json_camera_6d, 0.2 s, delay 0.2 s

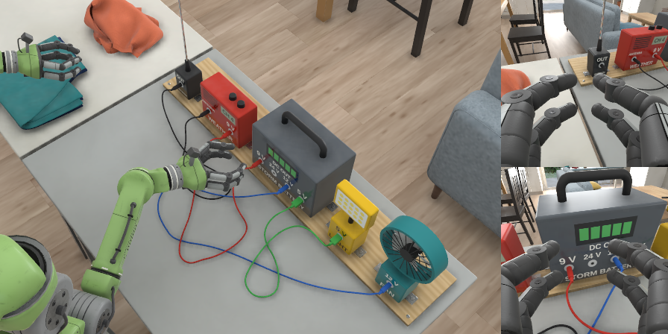R -41 -13 1427, 87 -23 44, 45 74 -50, 49, tips 18 -32 147, 18 32 147, -18 33 147, -18 -33 147. L -485 -294 1587, 91 -10 41, 33 77 -54, 15, tips 18 16 147, 18 -16 147, -18 -16 146, -18 16 147. Base. Camera 1331, 0 -57 -82
{"right": {"position": [-0.041, -0.013, 1.427], "rotation": [0.210, -0.632, -0.746, 0.448, 0.740, -0.502], "gripper": 0.049, "thumb": [0.018, -0.032, 0.147], "index": [0.018, 0.032, 0.147], "middle": [-0.018, 0.033, 0.147], "ring": [-0.018, -0.033, 0.147]}, "left": {"position": [-0.485, -0.294, 1.587], "rotation": [0.261, -0.625, -0.736, 0.329, 0.774, -0.541], "gripper": 0.015, "thumb": [0.018, 0.016, 0.147], "index": [0.018, -0.016, 0.147], "middle": [-0.018, -0.016, 0.146], "ring": [-0.018, 0.016, 0.147]}, "base": [0.000, 0.000, 0.000]}

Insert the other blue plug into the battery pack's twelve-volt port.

{"right": {"position": [-0.062, -0.033, 1.430], "rotation": [0.213, -0.627, -0.749, 0.409, 0.753, -0.515], "gripper": 0.049, "thumb": [0.018, -0.033, 0.147], "index": [0.018, 0.033, 0.147], "middle": [-0.018, 0.033, 0.147], "ring": [-0.018, -0.033, 0.147]}, "left": {"position": [-0.485, -0.294, 1.586], "rotation": [0.262, -0.623, -0.737, 0.328, 0.775, -0.539], "gripper": 0.015, "thumb": [0.018, 0.016, 0.147], "index": [0.018, -0.016, 0.146], "middle": [-0.018, -0.016, 0.146], "ring": [-0.018, 0.016, 0.147]}, "base": [0.000, 0.000, 0.000]}
